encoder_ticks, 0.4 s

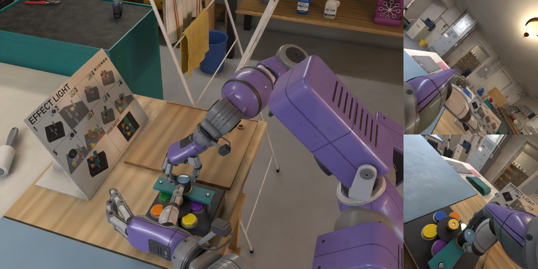R joints 149 34 -99 111 80 -68 62, 527 -23 158, -1 0 -100, 94 34 -1, 31, tips 14 23 124, 24 69 125, 7 69 125, -10 41 58. L joints 80 48 19 126 72 -81 97, 482 253 404, 47 -88 -8, -88 -47 -4, 96, tips 15 12 123, 21 -106 124, 4 -106 125, -13 -107 122. Torso joints 326. Base. Camera 210 722 986, 26 -72 -64, -94 -33 -1
3739,2435,920,3309,2956,1273,2750,31,14,23,124,24,69,125,7,69,125,-10,41,58,2957,2590,2262,3482,2868,1126,3151,96,15,12,123,21,-106,124,4,-106,125,-13,-107,122,326,0,0,2048

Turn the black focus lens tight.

3783,2243,871,3209,2987,964,3325,16,16,40,121,23,62,124,6,62,123,-10,42,57,2956,2590,2261,3482,2867,1126,3151,96,15,12,123,21,-106,124,4,-106,125,-13,-107,122,326,0,0,2048
